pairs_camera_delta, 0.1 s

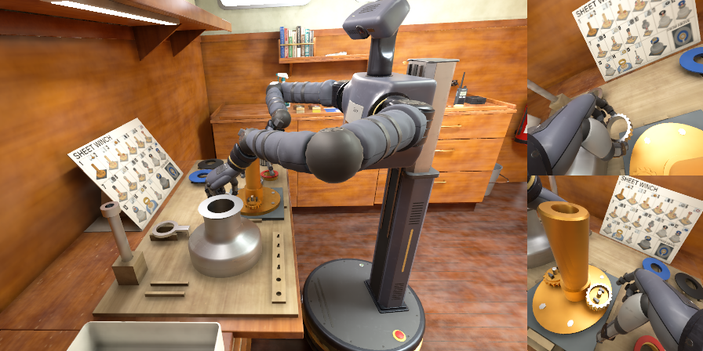R -24 -7 1003, 8 99 7, -100 8 -2, 65, tips 15 -8 124, 15 100 125, 7 44 71, -10 40 62, -21 40 57. L -129 67 848, 3 79 61, 99 -11 10, 33, tips 15 -13 124, 15 -78 125, 7 -45 63, -10 -43 56, -22 -42 51. Base. Camera 510, -4 -90 -43

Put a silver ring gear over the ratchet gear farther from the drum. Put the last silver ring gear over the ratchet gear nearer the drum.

R: position x=+8 y=-6 z=+24 rotation rx=-6.1 ry=-14.5 rz=-8.4 grip=+1 thumb thumb_x=+0 thumb_y=+0 thumb_z=+0 index index_x=+0 index_y=+1 index_z=+0 middle middle_x=+0 middle_y=+0 middle_z=+2 ring ring_x=+0 ring_y=+0 ring_z=+2 little little_x=+1 little_y=+0 little_z=+2 | L: position x=+56 y=-21 z=-11 rotation rx=+1.0 ry=+9.2 rz=+3.9 grip=-15 thumb thumb_x=+1 thumb_y=-13 thumb_z=-2 index index_x=+1 index_y=+14 index_z=-2 middle middle_x=+0 middle_y=+0 middle_z=+0 ring ring_x=+0 ring_y=+0 ring_z=+0 little little_x=+0 little_y=+0 little_z=+0 | base forward=+0 left=+0 turn_left=+0.0
